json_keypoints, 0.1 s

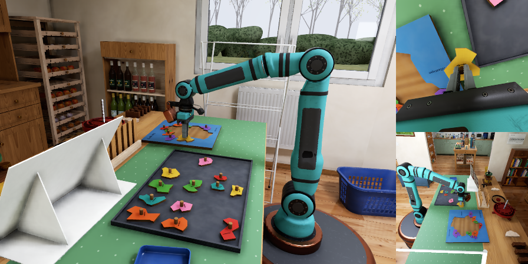R 612 -88 82, 0 1 -100, 13 99 1, 10. Camera 349 1089 527, 16 -93 -33, -98 -18 4
{"arm": {"points": [611.9, -89.0, 202.1, 610.2, -102.9, 82.0, 614.2, -72.9, 82.3]}}

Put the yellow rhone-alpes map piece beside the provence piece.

{"arm": {"points": [612.1, -155.8, 201.9, 611.0, -165.8, 81.9, 613.2, -145.6, 81.9]}}
